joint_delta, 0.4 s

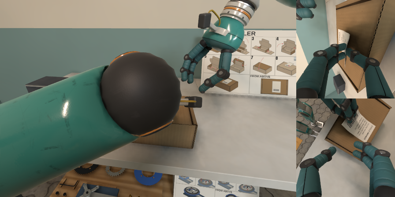R joints 62 47 -34 82 88 -92 18, 524 -167 939, -3 43 -90, 94 33 12, 38, tips 0 -30 146, 12 26 147, -12 24 146. L joints 48 15 -57 105 -9 -80 61, 510 -62 887, 83 -20 -52, -50 14 -85, 0, tips 0 7 144, 12 -5 146, -12 -5 146. Torso joints 481. Base. Head -6 27. Camera 199 -10 1065, 88 -10 -46, -11 -99 0

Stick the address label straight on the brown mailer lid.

R494463524440496545609484t500508500i500490500m500492500 L501500501501500500500500t500488494i500512494m500512494 B500500500
